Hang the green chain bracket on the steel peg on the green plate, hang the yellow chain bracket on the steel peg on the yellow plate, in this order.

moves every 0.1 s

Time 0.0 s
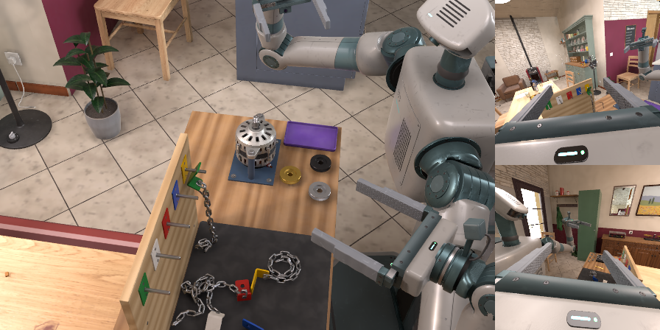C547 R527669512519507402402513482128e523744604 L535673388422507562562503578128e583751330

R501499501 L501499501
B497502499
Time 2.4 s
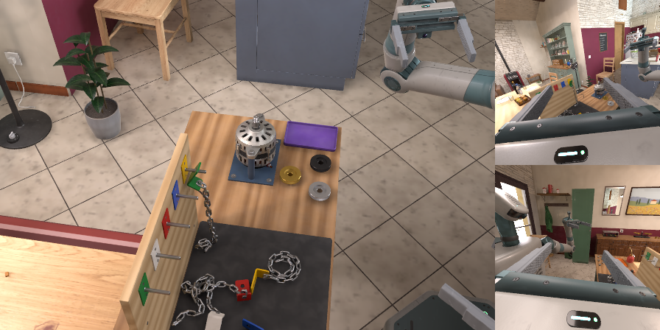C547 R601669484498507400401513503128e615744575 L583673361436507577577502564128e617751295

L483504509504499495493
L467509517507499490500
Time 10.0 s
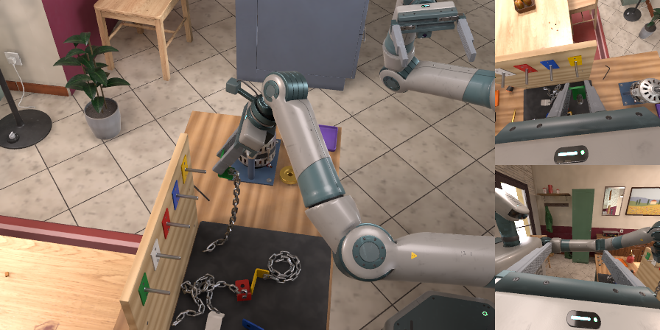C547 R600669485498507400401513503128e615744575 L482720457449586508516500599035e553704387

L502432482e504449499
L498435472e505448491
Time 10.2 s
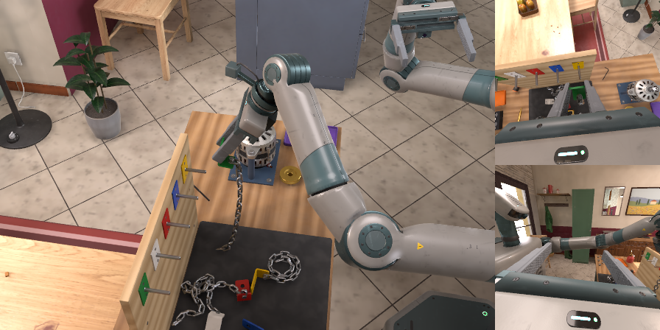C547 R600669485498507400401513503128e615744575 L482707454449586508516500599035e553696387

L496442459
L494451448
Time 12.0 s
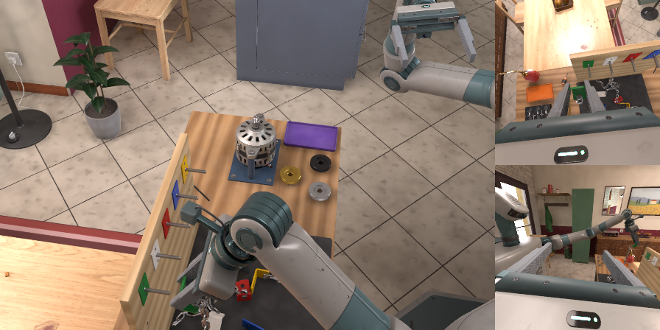C547 R600669484498507400401513503128e616744575 L469709367449586508516500599035e568695329

L503564506
L504560521
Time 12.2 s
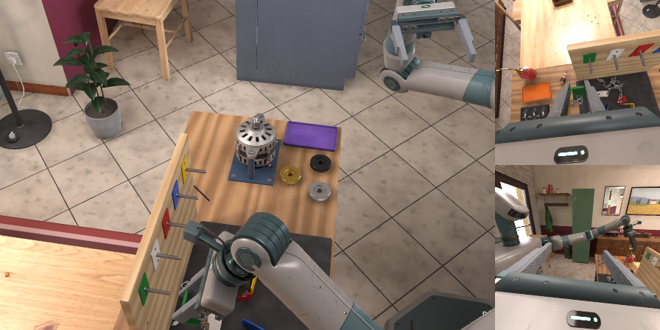C547 R600669484498507400401513503128e616744575 L469721368449586508516500599035e569701326

L500548532
L495534536
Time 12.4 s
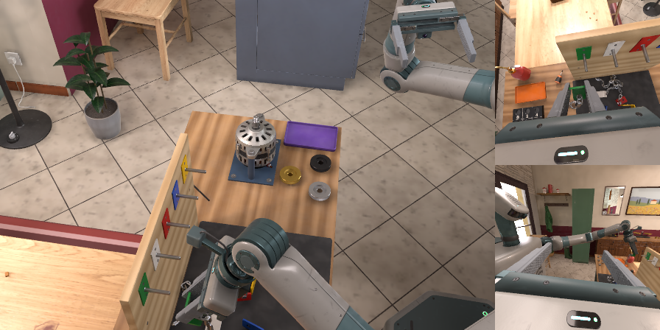C547 R600669484498507400401513503128e616744575 L469729373449586508516500599035e569706326

L488519529
L485508518
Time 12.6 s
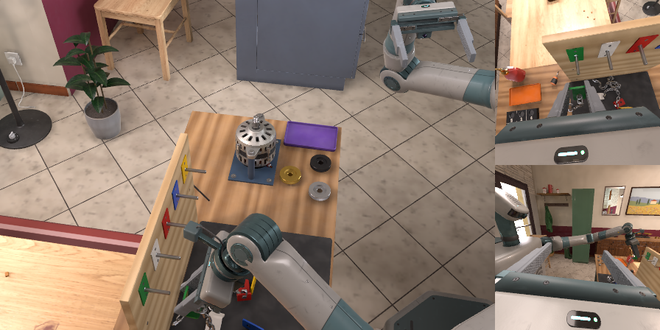C547 R600669484498507400401513503128e616744575 L467732377449586508516500599035e567708329

L489502508
hold
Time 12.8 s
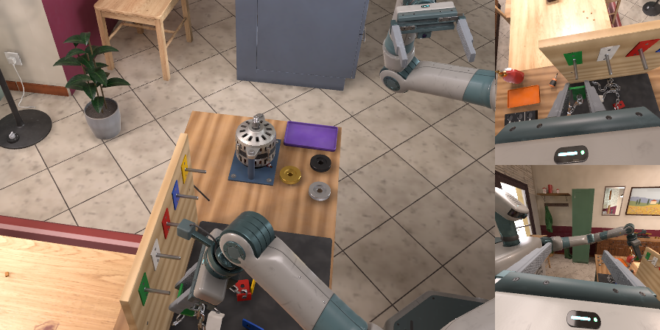C547 R600669485498507400401513503128e615744575 L464733379450586508516500599035e565708332

hold
hold
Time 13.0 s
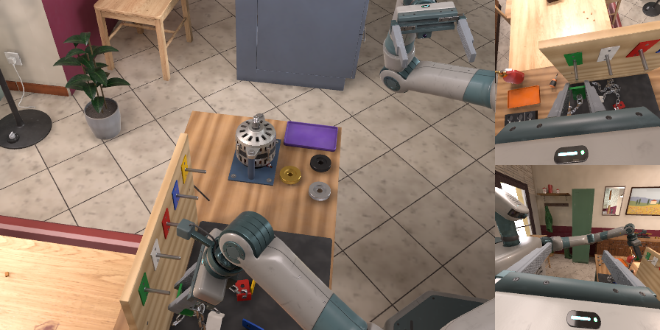C547 R600669484498507400401513503128e615744575 L464733379449586508516500599035e565708332

hold
L501498500
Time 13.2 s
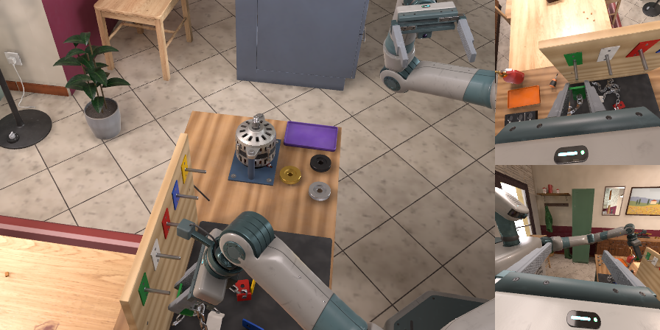C547 R600669484498507400401513503128e616744575 L464733379449586508516500599035e565708332

hold
hold
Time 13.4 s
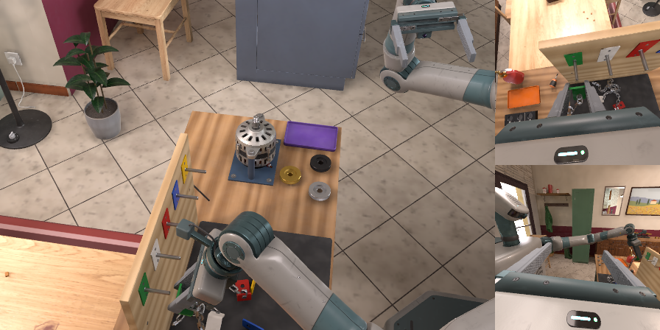C547 R600669484498507400401513503128e616744575 L464733379449586508516500599035e565708332

hold
hold
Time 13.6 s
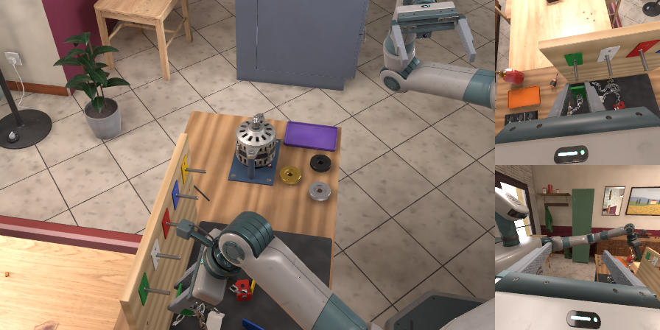C547 R600669484498507400401513503128e616744575 L464733379449586508516500599035e565708332

hold
hold
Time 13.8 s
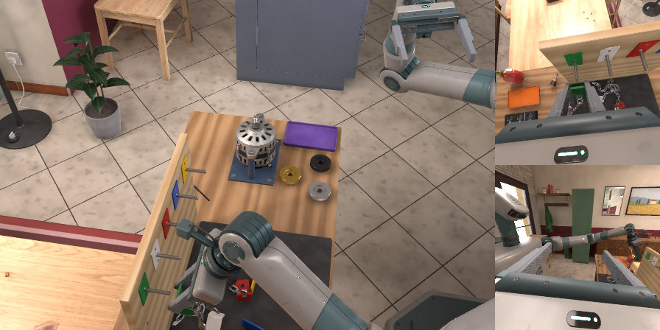C547 R600669484498507400401513503128e616744575 L464733379449586508516500599035e565708332

hold
hold
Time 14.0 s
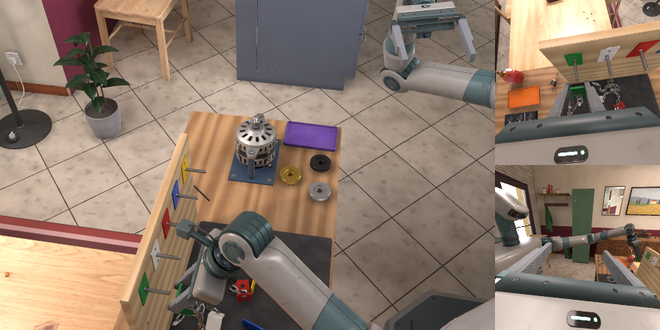C547 R600669484498507400401513503128e616744575 L464733379449586508516500599035e565708332

hold
hold
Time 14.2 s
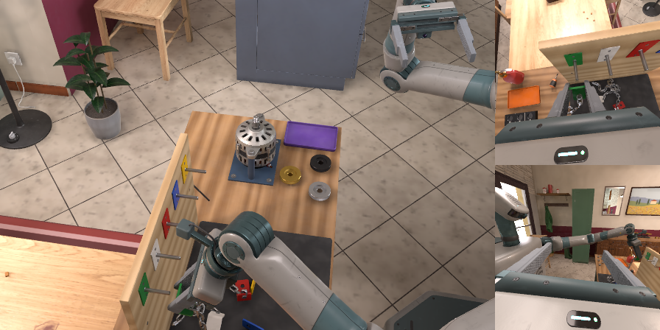C547 R600669484498507400401513503128e616744575 L464733379449586508516500599035e565708332

hold
hold
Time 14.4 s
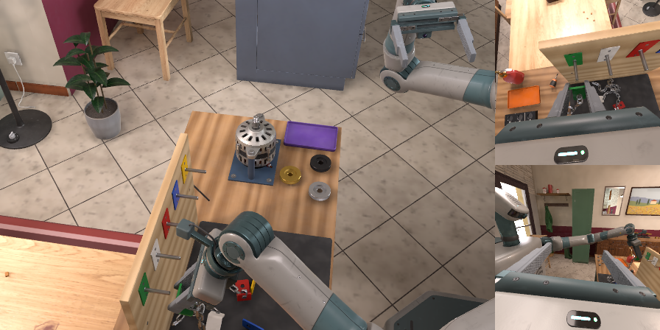C547 R600669484498507400401513503128e616744575 L464733379449586508516500599035e565708332

hold
hold
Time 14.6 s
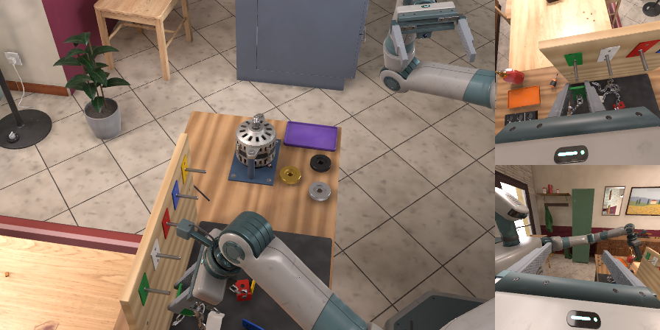C547 R600669484498507400401513503128e616744575 L464733379449586508516500599035e565708332

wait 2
L501498501
L499498501
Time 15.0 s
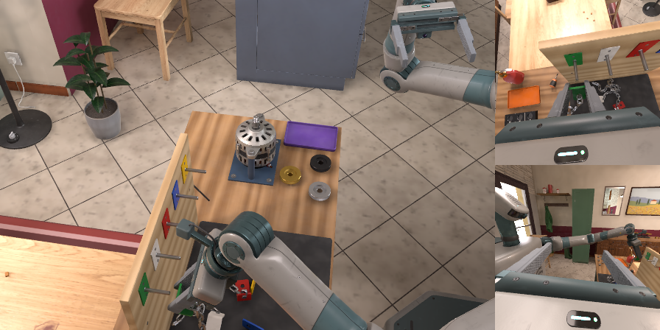C547 R600669484498507400401513503128e616744575 L464733379449586508516500599035e565708332

L497498502
L495498502
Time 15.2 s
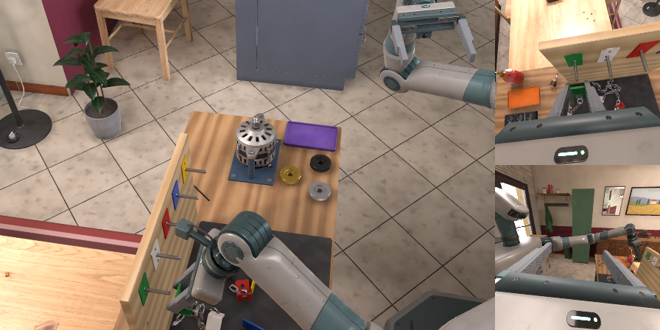C547 R600669484498507400401513503128e616744575 L463733379449586508516500599035e565708333

L494498503
L494498502
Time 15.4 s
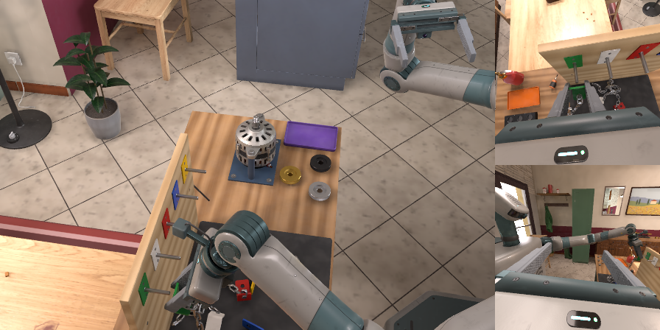C547 R600669484498507400401513503128e616744575 L462733379449586508516500599035e564708334

L495498502
L495498501
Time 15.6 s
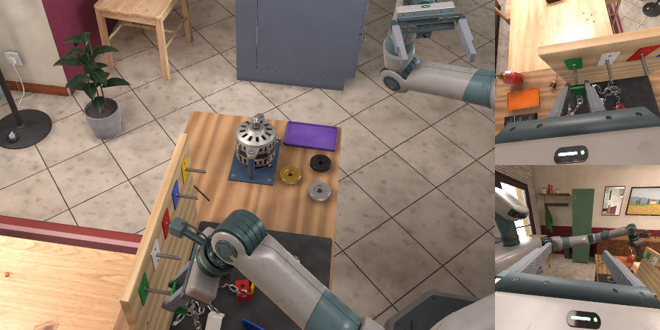C547 R600669484498507400401513503128e616744575 L461733380449586508516500599035e564707335

L495498501
L494498501
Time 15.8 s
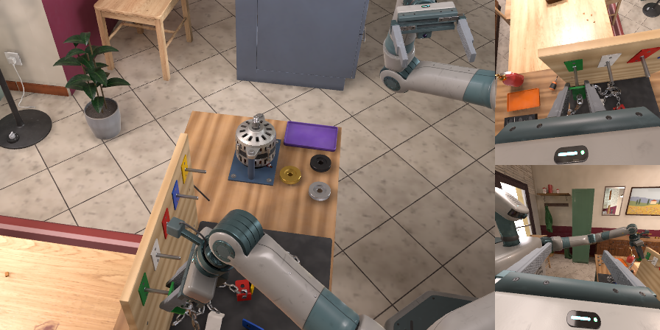C547 R600669484498507400401513503128e616744575 L460733380449586508516500599035e563707336

L494498502
L494498502500500501500
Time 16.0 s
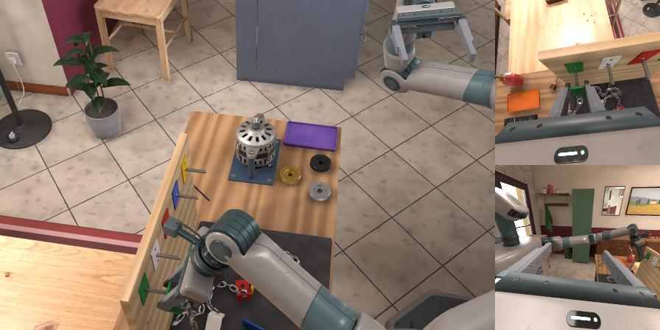C547 R600669484498507400401513503128e616744575 L458733380449586508516500599035e563707338

L494498501501500502500
L494498501501500503500
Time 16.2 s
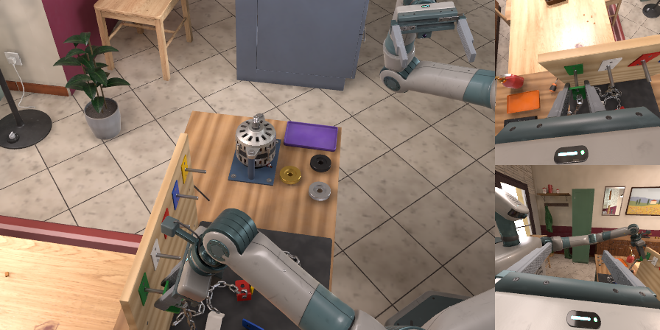C547 R600669484498507400401513503128e616744575 L457733381449585508516500599035e562707338

L494498501501500504500
L494498501500500504500
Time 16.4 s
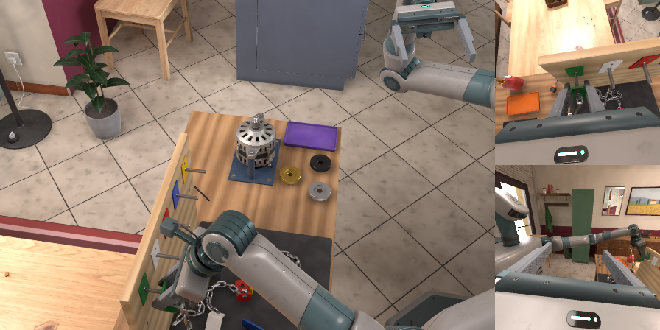C547 R600669484498507400401513503128e616744575 L456733381448585509516500599035e562707338

L493498501500500504500
L493498502501500503500
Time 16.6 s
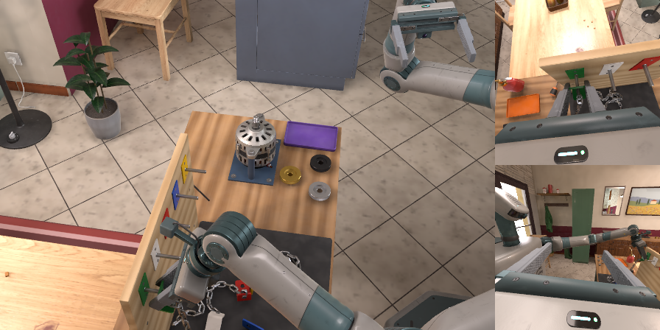C547 R600669484498507400401513503128e616744575 L454733381445583509516500599035e562708338

L494498502501500503500
L496497502
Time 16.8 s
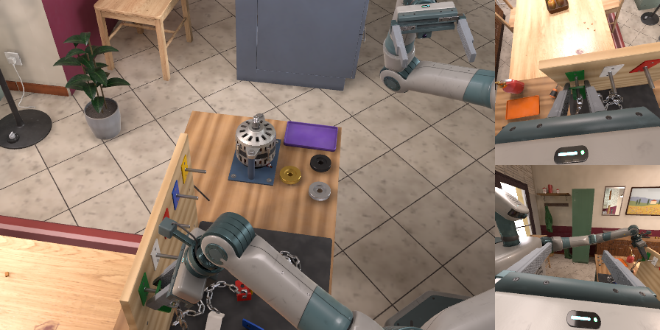C547 R600669484498507400401513503128e616744575 L453733381444582509516500599035e562708339

hold
hold
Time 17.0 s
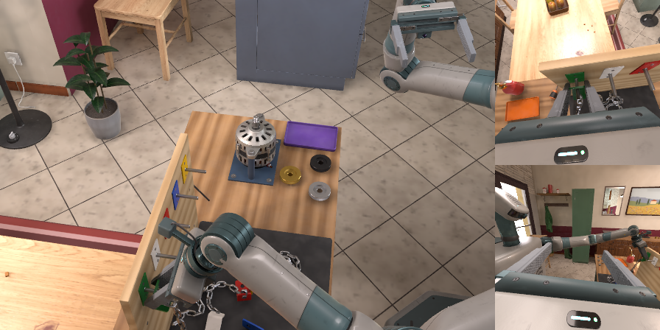C547 R600669484498507400401513503128e616744575 L452733381443582510516500599035e562708339

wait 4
L502498501
hold
hold
hold
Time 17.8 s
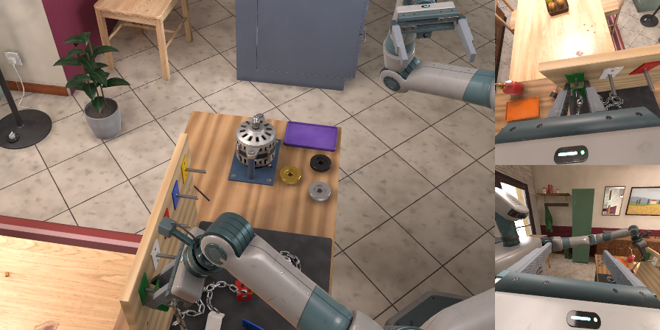C547 R600669484498507400401513503128e616744575 L452733381443582510516500599035e562708339

L502498500500500500528
hold
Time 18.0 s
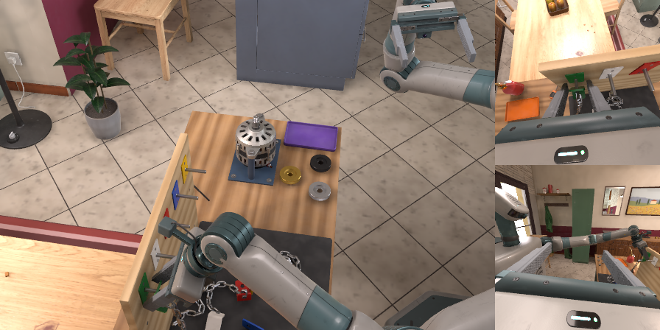C547 R600669484498507400401513503128e616744575 L452733382443582510516500599061e562708339

hold
hold
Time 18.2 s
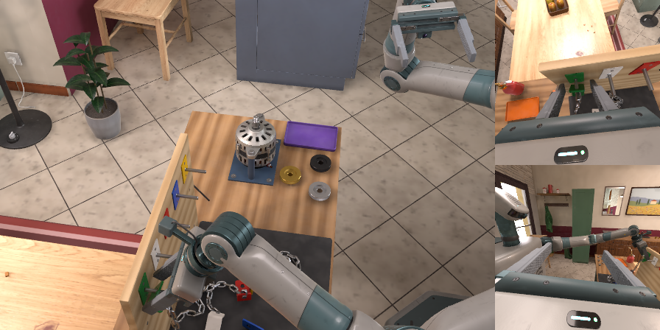C547 R600669484498507400401513503128e616744575 L452733382443582510516500599063e562708339

hold
hold
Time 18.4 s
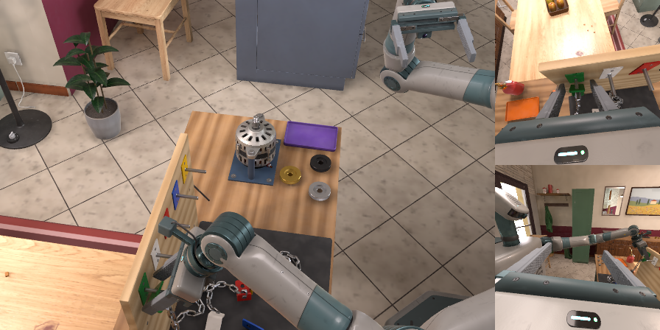C547 R600669484498507400401513503128e616744575 L452733382443582510516500599063e562708339

hold
hold
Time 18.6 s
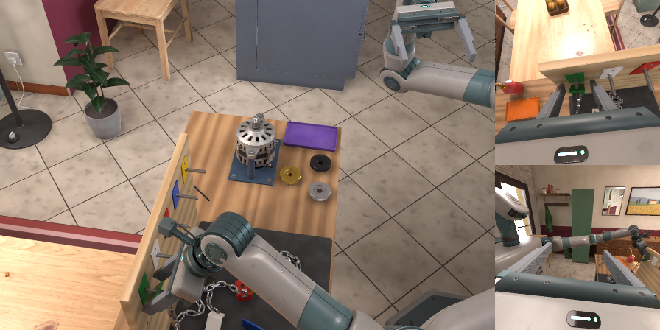C547 R600669484498507400401513503128e616744575 L452733382443582510516500599063e562708339

hold
hold
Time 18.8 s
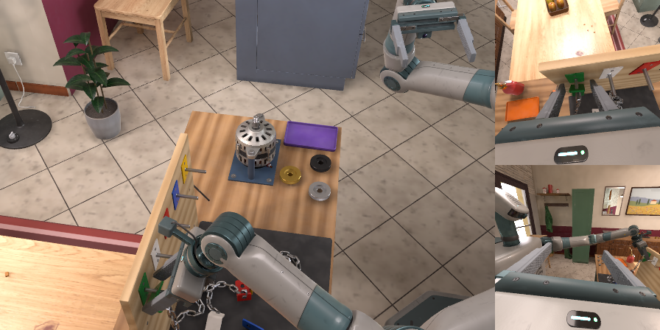C547 R600669484498507400401513503128e616744575 L452733382443582510516500599063e562708339

hold
hold
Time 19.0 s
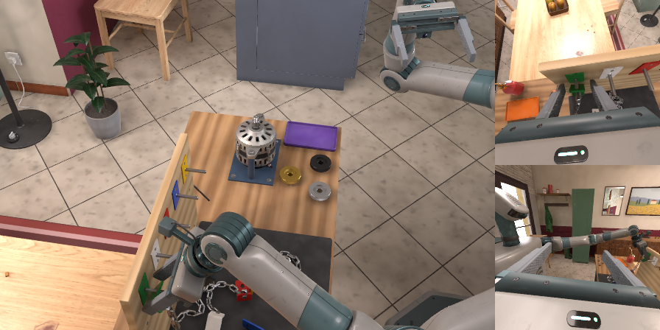C547 R600669484498507400401513503128e616744575 L452733381443582509516500599063e562708339

hold
hold
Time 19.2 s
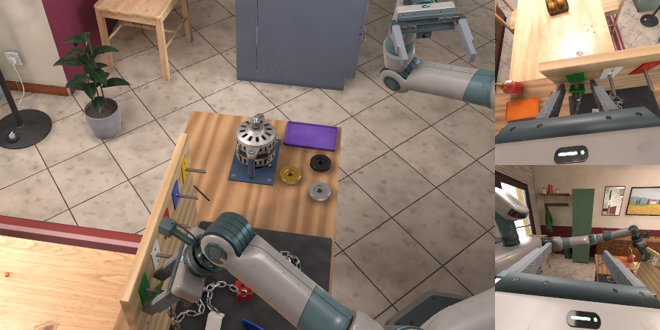C547 R600669484498507400401513503128e616744575 L452733381443582509516500599063e562708339

L508492499
L515484498
